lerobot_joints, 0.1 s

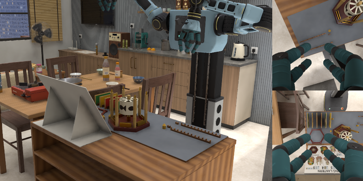R joints 162 43 -145 77 136 -115 -74, 405 -355 603, -18 0 -98, 0 100 0, 24, tips 19 -20 131, 19 20 131, -19 20 131, -19 -20 131. L joints 100 60 -79 124 99 -96 135, 408 186 422, 16 -6 -98, -35 -94 0, 24, tips 19 20 131, 19 -20 131, -19 -20 131, -19 20 131. Torso joints 878. Base. Camera 1582 962 590, -71 -66 -25, -68 73 2
{"right_j1.pos": 162.0, "right_j2.pos": 42.7, "right_j3.pos": -145.5, "right_j4.pos": 76.9, "right_j5.pos": 135.7, "right_j6.pos": -115.1, "right_j7.pos": -73.5, "right_grip.pos": 21, "right_thumb_x.pos": 18.6, "right_thumb_y.pos": -20.3, "right_thumb_z.pos": 130.6, "right_index_x.pos": 18.6, "right_index_y.pos": 19.8, "right_index_z.pos": 131.1, "right_middle_x.pos": -18.6, "right_middle_y.pos": 20.0, "right_middle_z.pos": 131.1, "right_ring_x.pos": -18.6, "right_ring_y.pos": -19.6, "right_ring_z.pos": 130.9, "left_j1.pos": 100.4, "left_j2.pos": 59.8, "left_j3.pos": -78.9, "left_j4.pos": 124.1, "left_j5.pos": 98.6, "left_j6.pos": -96.3, "left_j7.pos": 135.2, "left_grip.pos": 21, "left_thumb_x.pos": 18.6, "left_thumb_y.pos": 19.8, "left_thumb_z.pos": 130.9, "left_index_x.pos": 18.6, "left_index_y.pos": -20.2, "left_index_z.pos": 131.3, "left_middle_x.pos": -18.6, "left_middle_y.pos": -20.4, "left_middle_z.pos": 131.4, "left_ring_x.pos": -18.6, "left_ring_y.pos": 19.7, "left_ring_z.pos": 131.1, "t1.pos": 878.1, "forward.pos": 0.0, "left.pos": 0.0, "turn_left.pos": 0.0}

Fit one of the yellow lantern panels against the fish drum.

{"right_j1.pos": 161.9, "right_j2.pos": 42.6, "right_j3.pos": -145.4, "right_j4.pos": 76.8, "right_j5.pos": 135.8, "right_j6.pos": -115.0, "right_j7.pos": -73.5, "right_grip.pos": 21, "right_thumb_x.pos": 18.6, "right_thumb_y.pos": -20.3, "right_thumb_z.pos": 130.6, "right_index_x.pos": 18.6, "right_index_y.pos": 19.8, "right_index_z.pos": 131.1, "right_middle_x.pos": -18.6, "right_middle_y.pos": 19.6, "right_middle_z.pos": 131.0, "right_ring_x.pos": -18.6, "right_ring_y.pos": -19.0, "right_ring_z.pos": 130.8, "left_j1.pos": 100.6, "left_j2.pos": 59.7, "left_j3.pos": -78.8, "left_j4.pos": 124.0, "left_j5.pos": 98.8, "left_j6.pos": -96.5, "left_j7.pos": 135.2, "left_grip.pos": 21, "left_thumb_x.pos": 18.6, "left_thumb_y.pos": 19.0, "left_thumb_z.pos": 130.8, "left_index_x.pos": 18.6, "left_index_y.pos": -20.3, "left_index_z.pos": 131.3, "left_middle_x.pos": -18.6, "left_middle_y.pos": -20.4, "left_middle_z.pos": 131.3, "left_ring_x.pos": -18.6, "left_ring_y.pos": 19.2, "left_ring_z.pos": 131.0, "t1.pos": 877.9, "forward.pos": -0.2, "left.pos": -0.1, "turn_left.pos": 0.0}
